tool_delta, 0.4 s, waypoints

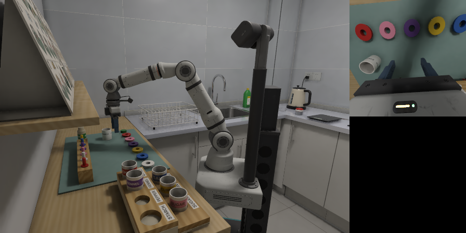R -313 321 1022, 0 100 -1, 44 -1 -90, 70. Base. Camera 435, 0 24 97, 100 0 0

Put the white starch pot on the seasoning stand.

R473350520501500500500 B500500500
